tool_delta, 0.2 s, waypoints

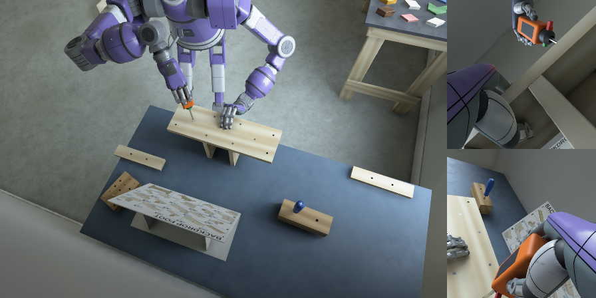R -202 834 594, 6 100 -5, 40 -7 -91, 35, tips 16 24 124, 22 74 126, 3 74 126, -13 61 120. L -77 1021 559, -30 2 -95, 15 99 -3, 12, tips 15 -32 124, 21 -60 125, 2 -58 125, -13 -56 121. Base. Camera 1194, -7 91 41, 100 8 0

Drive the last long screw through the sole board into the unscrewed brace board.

R500499513502500501485t506549474i498464485m501477492r501505502 L496500501500499500488t502449467i498527486m503515491r501506497
